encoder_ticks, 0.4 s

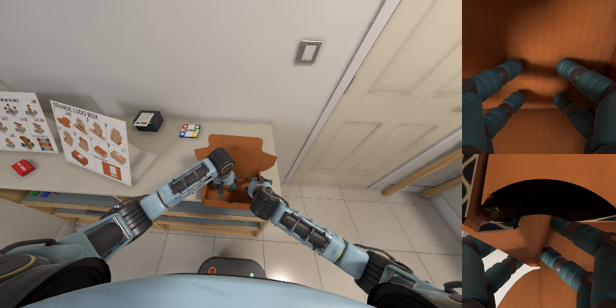R joints 12 28 -58 116 -13 -79 -24, 443 -88 850, 68 -3 -73, 4 100 0, 19, tips 19 -18 129, 19 17 129, -19 9 129, -19 -18 129. L joints 29 15 -52 93 27 -95 -42, 441 53 820, 11 -1 -99, 5 100 0, 30, tips 19 23 131, 19 -23 131, -19 -23 131, -19 23 131. Torso joints 753. Base. Head 4 52. Camera 126 3 1447, 62 4 -78, 7 -100 0
2189,2364,1393,3365,1896,1150,1771,19,19,-18,129,19,17,129,-19,9,129,-19,-18,129,2378,2217,1456,3104,2357,965,1570,30,19,23,131,19,-23,131,-19,-23,131,-19,23,131,753,0,0,2048,2093,2636

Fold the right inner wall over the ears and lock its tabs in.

2240,2284,1439,3292,2070,1011,1685,41,19,-29,131,19,30,131,-19,27,130,-19,-28,131,2371,2220,1452,3099,2348,983,1572,41,20,27,132,19,-30,133,-19,-23,131,-19,23,131,753,0,0,2048,2093,2636
